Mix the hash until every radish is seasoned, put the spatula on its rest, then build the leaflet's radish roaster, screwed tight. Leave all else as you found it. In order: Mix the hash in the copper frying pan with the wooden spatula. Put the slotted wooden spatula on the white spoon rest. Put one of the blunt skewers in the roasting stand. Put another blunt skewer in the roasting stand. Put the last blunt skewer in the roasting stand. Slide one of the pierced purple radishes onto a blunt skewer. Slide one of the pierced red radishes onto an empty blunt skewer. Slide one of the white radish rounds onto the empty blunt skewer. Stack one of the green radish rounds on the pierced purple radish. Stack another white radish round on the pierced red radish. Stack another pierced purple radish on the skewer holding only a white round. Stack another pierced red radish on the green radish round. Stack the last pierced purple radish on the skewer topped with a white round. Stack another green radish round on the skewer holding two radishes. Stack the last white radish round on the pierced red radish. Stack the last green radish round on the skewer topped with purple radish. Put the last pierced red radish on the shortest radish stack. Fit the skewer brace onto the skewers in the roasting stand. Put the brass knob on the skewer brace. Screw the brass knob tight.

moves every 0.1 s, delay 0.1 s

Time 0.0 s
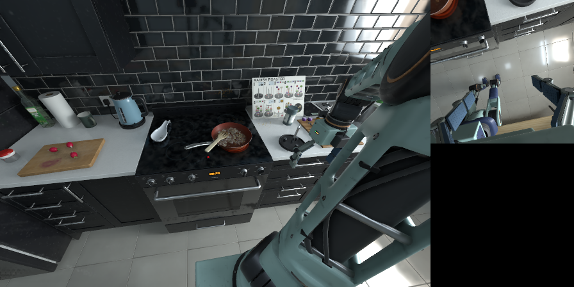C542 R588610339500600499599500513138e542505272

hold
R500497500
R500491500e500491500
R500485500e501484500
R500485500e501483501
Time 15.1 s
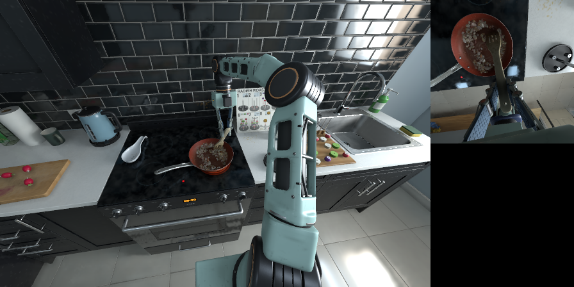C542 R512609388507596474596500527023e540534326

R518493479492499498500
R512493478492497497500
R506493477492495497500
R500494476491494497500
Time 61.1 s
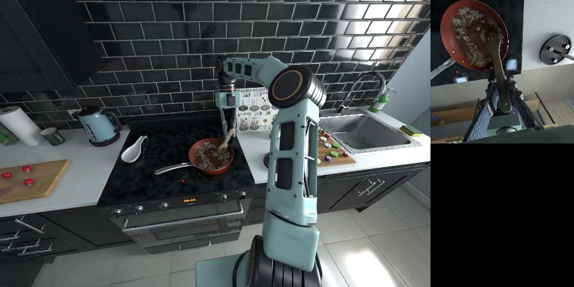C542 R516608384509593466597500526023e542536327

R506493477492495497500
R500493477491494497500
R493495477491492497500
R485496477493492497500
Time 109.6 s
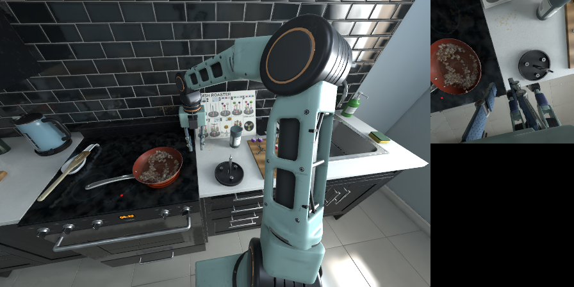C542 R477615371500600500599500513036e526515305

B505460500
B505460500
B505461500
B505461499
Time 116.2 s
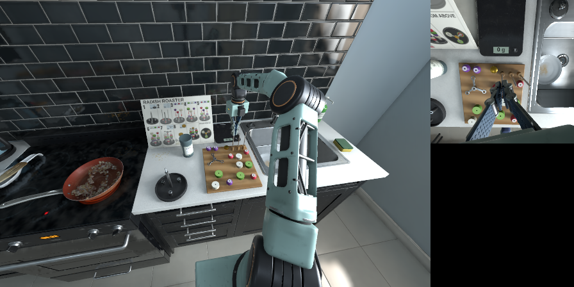C542 R526628414500600500592500540003e546541330

R482481488500499500500
R468489480500497500500
R454496472500496500500
R449500468500496500500
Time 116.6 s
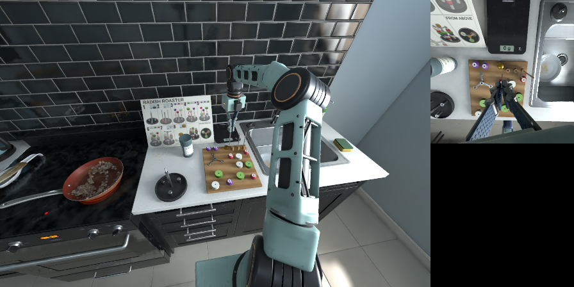C542 R517620409500600500591500542004e543536326

R448500467499495500500
R449500468499495500500e485489491
R449501468499495501500
R449500468499495501500
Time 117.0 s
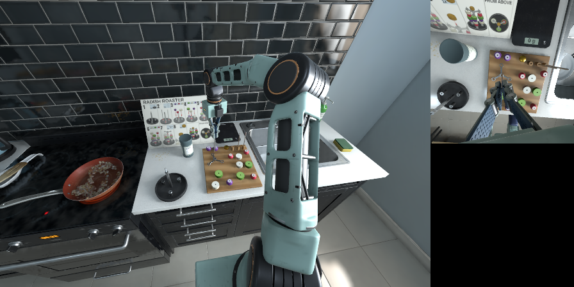C542 R495620396501600500588499548004e536528321

R449500468499495500500
R448501468500495500500
R448502468500496501500
R449501467500496501500e480499498
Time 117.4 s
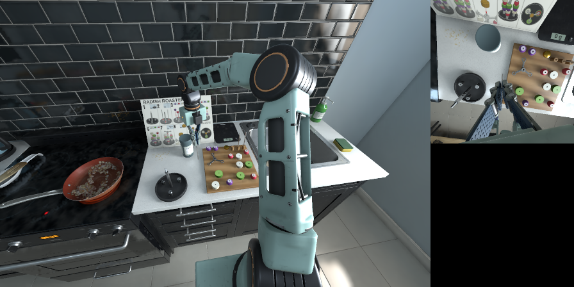C542 R473620382501600500584499554004e527525318

R449501468500495500500
R450502469499495500500
R449502469499495501500
R455503472500496501500
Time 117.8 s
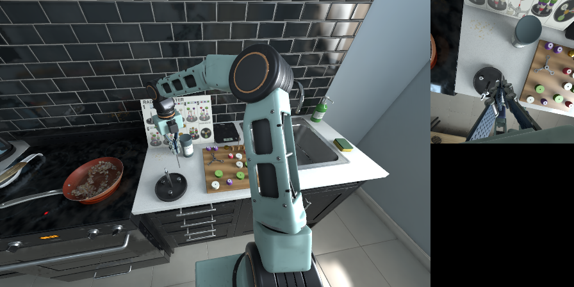C542 R450621369501600500580499560004e517525318

R463504476500497501500
R474506483500498501500
R484509490
R493506496
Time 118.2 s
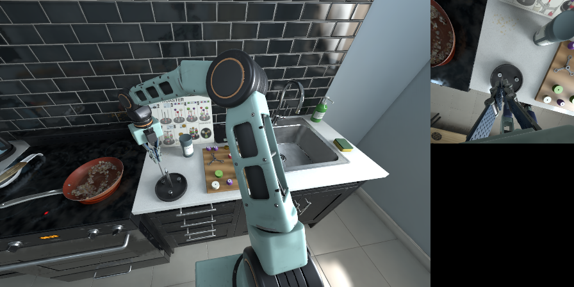C542 R434623359500600500577500564004e507527317

R498502499
hold
hold
hold
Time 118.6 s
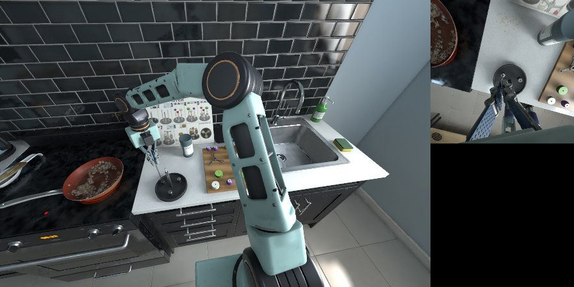C542 R432625357500600500577500564004e506527318

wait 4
R501501499
R502502498
R503502497
R504503497
R504503496
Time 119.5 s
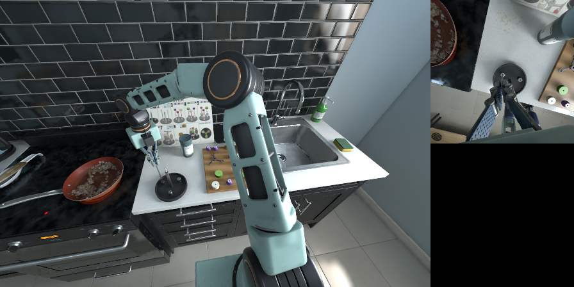C542 R433625357500600500577500564004e507527317

R502504497
R501505499
R500506500e501504505
R500506500
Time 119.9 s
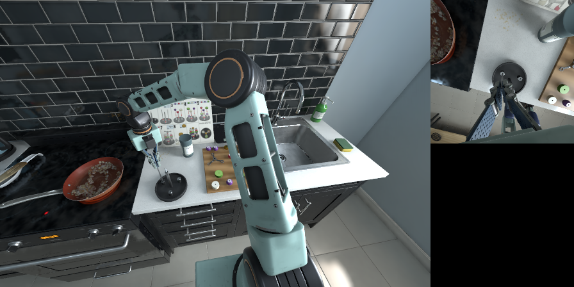C542 R434627356500600500577500564004e507526317

R500505500
R500505500
R500506500
R500506500
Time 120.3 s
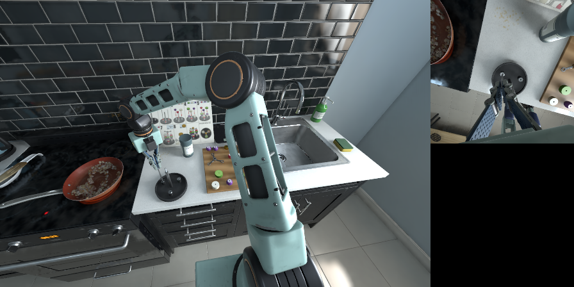C542 R434629356500600500577500564004e508528318

R500505500
R500505500
R500506500
R500506500
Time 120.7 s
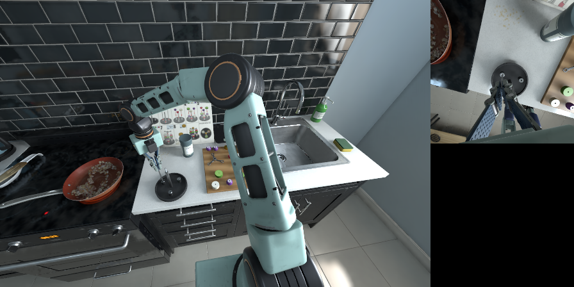C542 R434632356500600500577500564004e507528319

R500505500
hold
R500501500
hold
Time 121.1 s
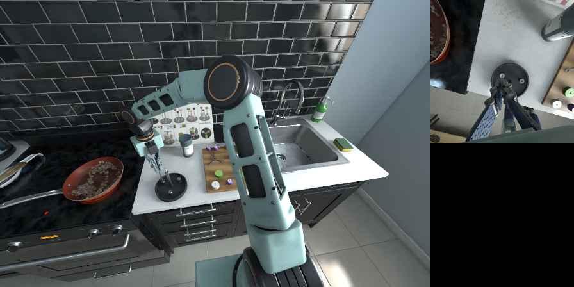C542 R434634356500600500577500564004e507529320

hold
R500500500500500500512
hold
hold
hold
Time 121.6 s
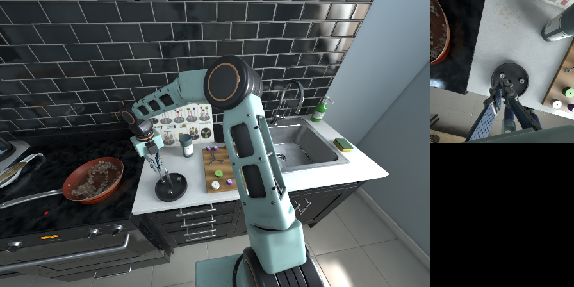C542 R434634356500600500577500564012e507529320

hold
hold
hold
R500486500
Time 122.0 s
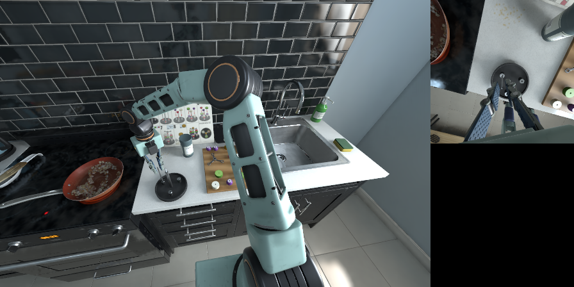C542 R434634356500600500577500564018e507529320

R502472501
R512465507
R524468515
R538480525
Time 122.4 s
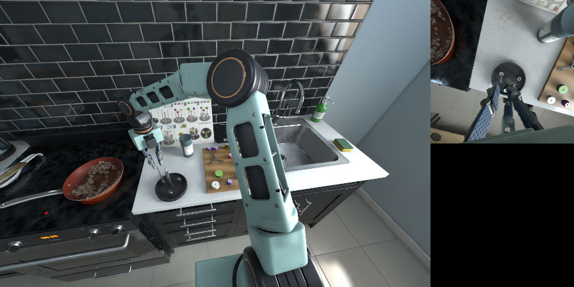C542 R436624357500600500577500564018e509526317

R549493531e529496502
R554500534e530499504
R554500534e528500503
R552500533e525501503
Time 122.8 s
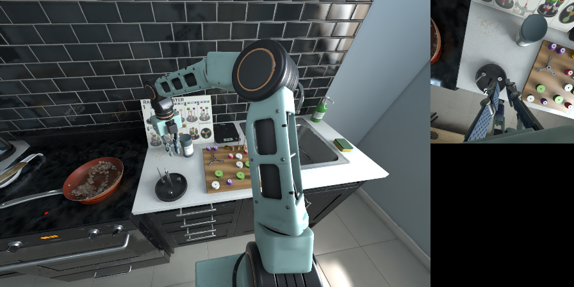C542 R455619369499600500577500564018e521523316

R553500534e524503504
R554500534e523505505
R553500534e522507506
R552500533e521509507
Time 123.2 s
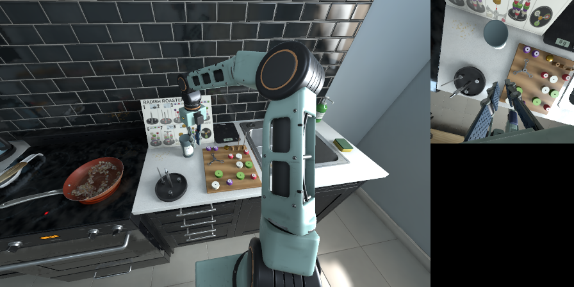C542 R479619383499600500577501564018e532524317

R553500534501500499500e520511508
R553500534
R553500534
R553500533
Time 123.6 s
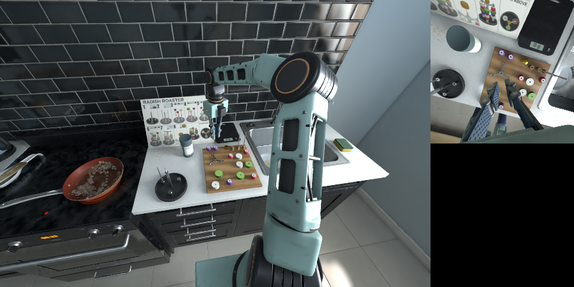C542 R502619398500600500577500564018e541529321

R552500532
R547501530
R541503526
R529505519
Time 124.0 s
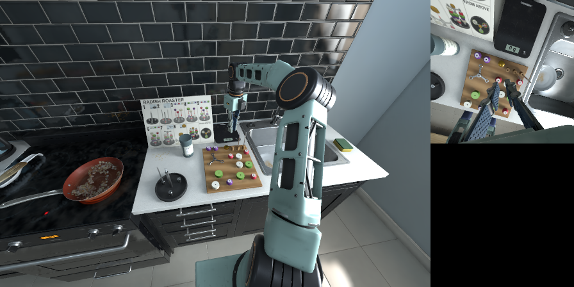C542 R524619411500600499577501564018e547538327

R519505512
R509503506
hold
hold
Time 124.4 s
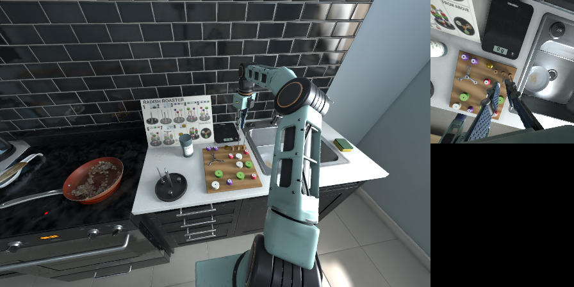C542 R533621417500600500577501564018e549543330

R499500500
hold
hold
R501509499e506502500
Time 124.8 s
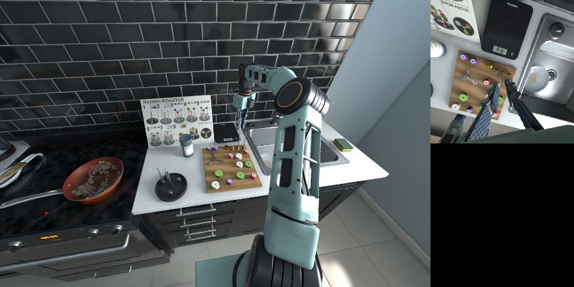C542 R533621417500600500577500564018e549543330

R502518497e508503500
R503523497
R502523498
R500520499
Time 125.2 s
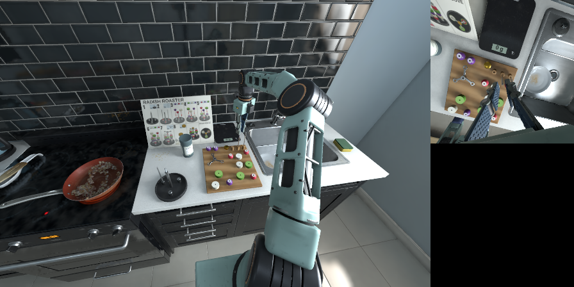C542 R534628416500600500577500564018e551544330

R500515500
R500508500
hold
R500500500
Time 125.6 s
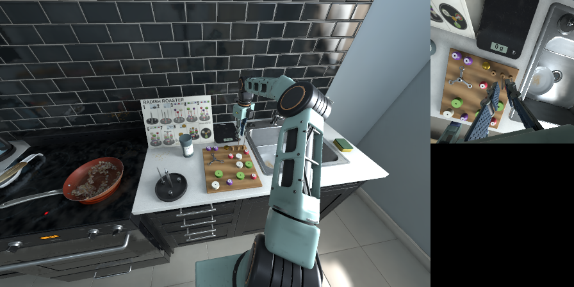C542 R534634416500600500577500564018e552546331

R500499500500500500482
hold
hold
hold
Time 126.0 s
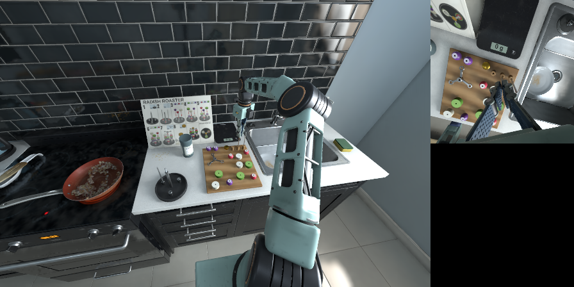C542 R534634416500600500577500564004e552546331

hold
hold
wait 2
R500494500
R500488500
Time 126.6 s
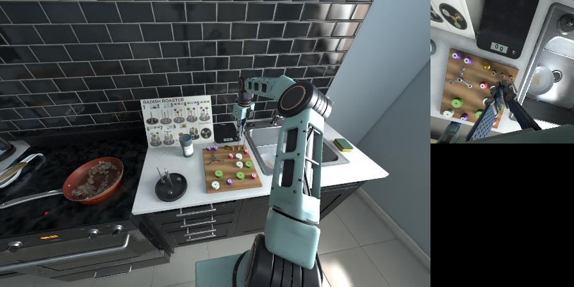C542 R534634416500600500577500564004e552546331

R500480500
R498475499
R491476492
R482481483
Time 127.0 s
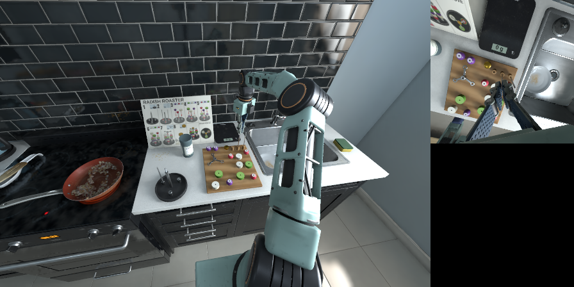C542 R534626415500600500577500564004e551543330

R470489471
R460496461e495472477
R454500456e493473477
R454500455e489476478
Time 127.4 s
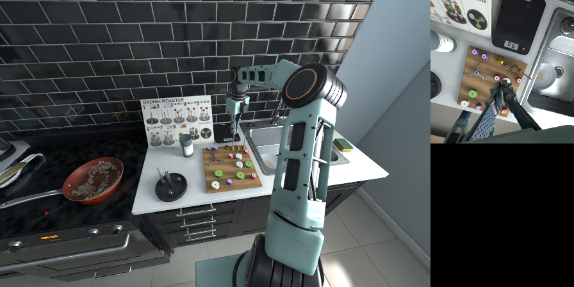C542 R522621404500600501577499564004e548532322

R454500456e486479480
R453500456
R453500456
R453500456
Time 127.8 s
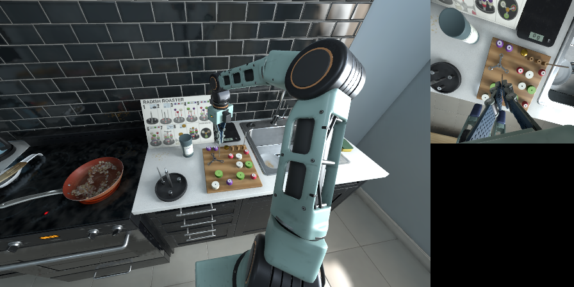C542 R502621385501600501577499564004e542522312

R453500458
R451501460
R449501462e481496496
R448502463
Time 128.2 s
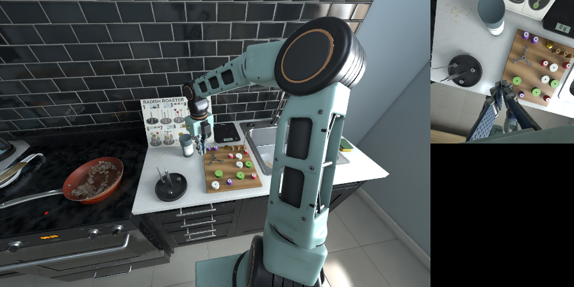C542 R481621367501600501577499564004e533516306

R449502465
R447502465499500501500
R452502469
R459504473
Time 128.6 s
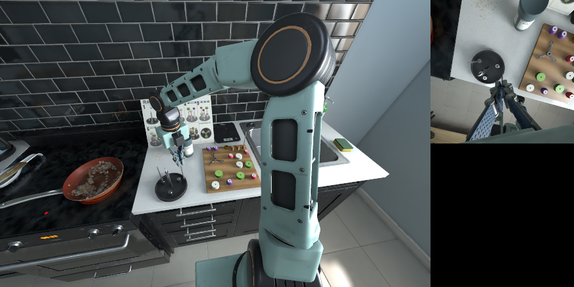C542 R458622352501600501577499564004e523515305

R472507481
R483509489
R492507495
hold
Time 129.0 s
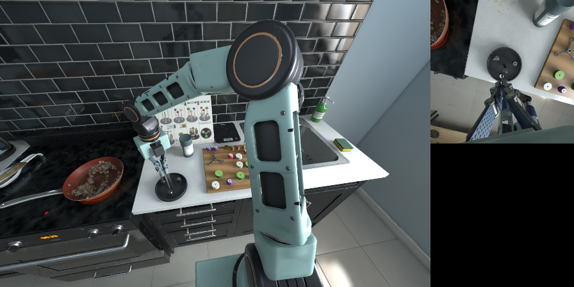C542 R444624343500600500577500564004e516517307

hold
hold
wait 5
R501501499
R502501498
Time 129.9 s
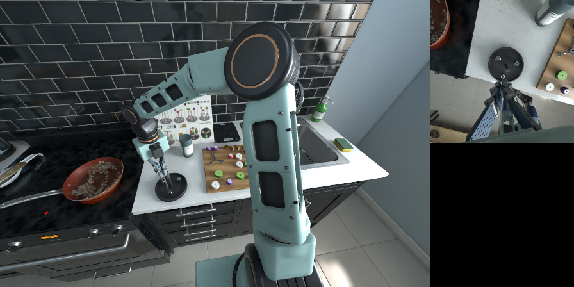C542 R444625343500600500577500564004e515517307

R503502497
R503502497
R503502497
R503502496
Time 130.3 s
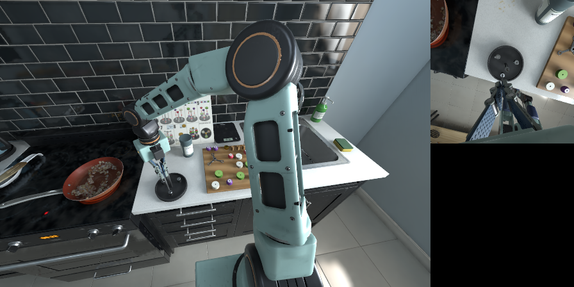C542 R445626342500600500577500564004e516517306

R502503497e503500502
R501504499
R501506500
R500506500
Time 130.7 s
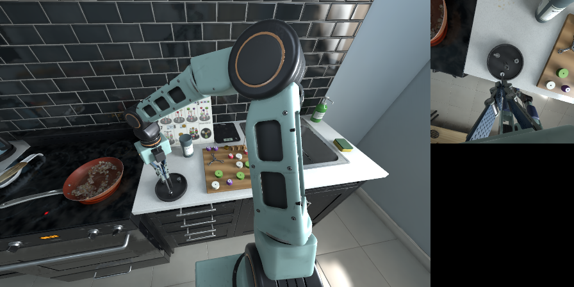C542 R446627341500600500577500564004e517517307

R500505500
R500506500
R500506500
R500505500
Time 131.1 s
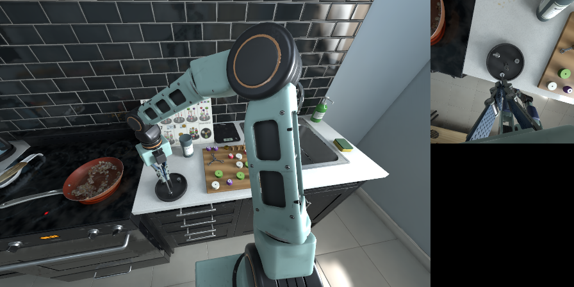C542 R446630341500600500577500564004e516518308

R500505500
R500506500
R500506500
R500505500
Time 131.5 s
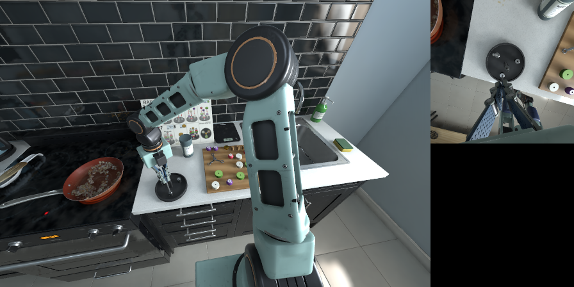C542 R446633341500600500577500564004e515518309

R500505500
R500504500
hold
hold
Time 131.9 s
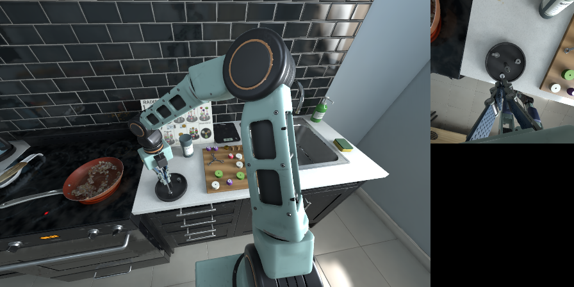C542 R446635341500600500577500564004e515519310

R500500500500500500512
hold
hold
hold
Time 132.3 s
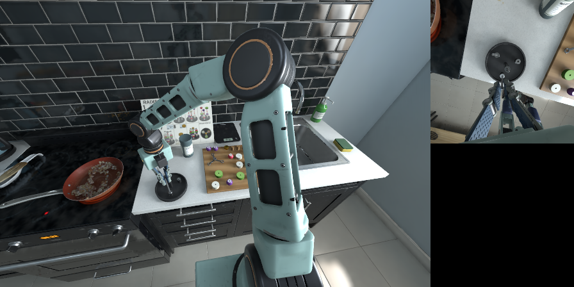C542 R446635341500600500577500564017e515519310

hold
hold
R500485500
R502470502
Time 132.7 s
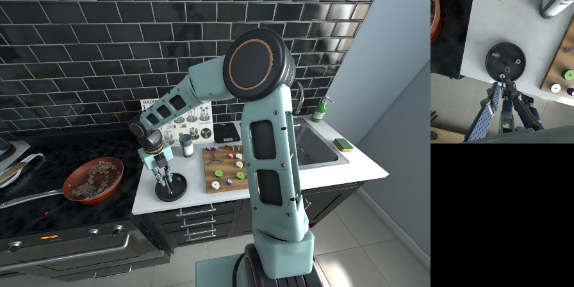C542 R446635341500600500577500564018e515519310

R512464509
R524468519
R538480532
R547493539e525501503
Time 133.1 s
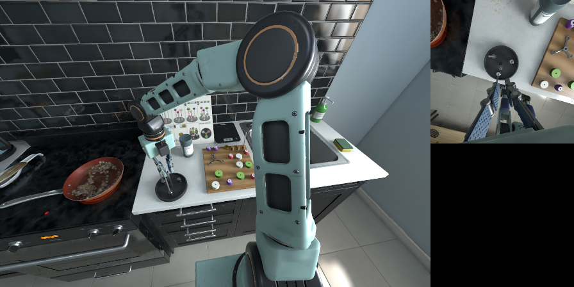C542 R451621345500600500577500564018e520514303

R551501542
R551501543
R551500542
R551500542
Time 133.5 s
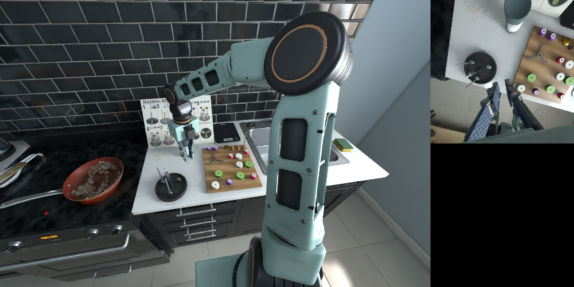C542 R472619362499600500577501564018e531515305

R551500542
R551500543e521513514
R552500542e522515516
R551500542e520516516
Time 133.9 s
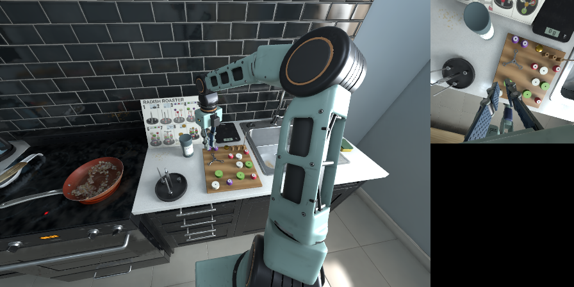C542 R494619380499600499577501564018e540520310

R550500541e517518517
R550500542e516521518
R551500542e514524520
R549500541e512527521
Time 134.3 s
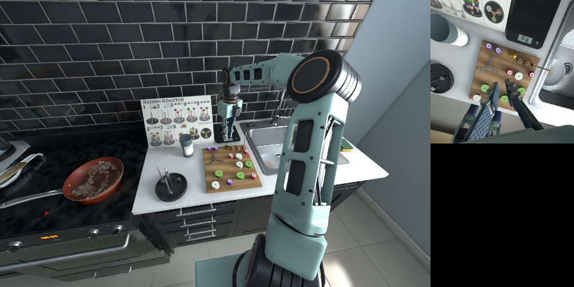C542 R517619398499600499577501564018e548529318

R546501538e508528521
R540502533e506527519
R529504525
R518505516
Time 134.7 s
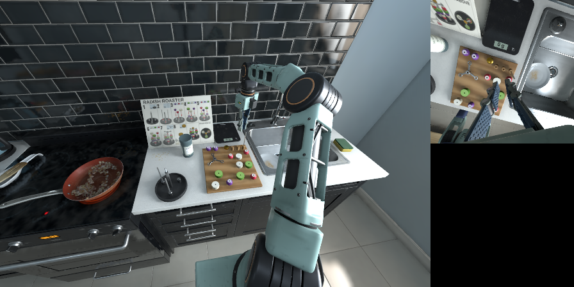C542 R537620413499600499577501564018e552541328

R508504508502500499500
hold
R500499500
hold
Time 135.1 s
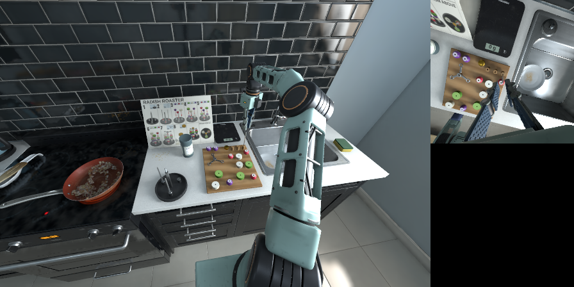C542 R542621418500600500577500564018e553545331

hold
hold
R501509499
R502519497
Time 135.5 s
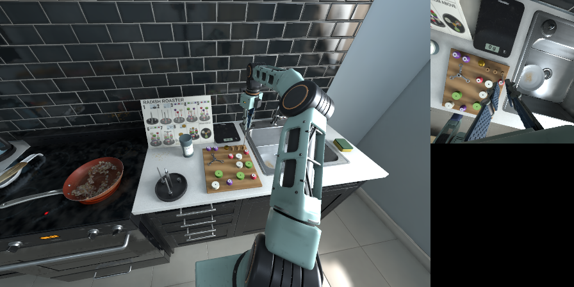C542 R542621418500600500577500564018e553545330

R503524497
R502522499
R500519500
R500515500
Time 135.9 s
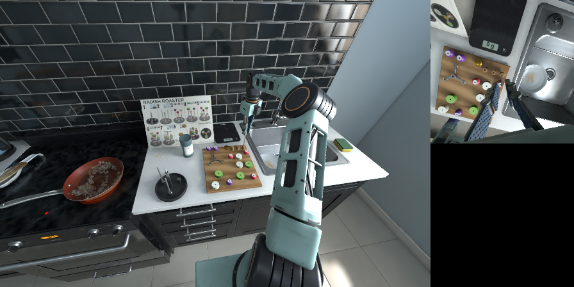C542 R543631417500600500577500564018e555546330

R500509499
hold
hold
R500499500500500500482
hold
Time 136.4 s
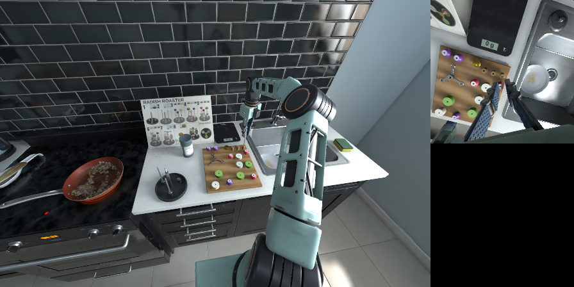C542 R543634417500600500577500564018e555547331

hold
hold
hold
hold
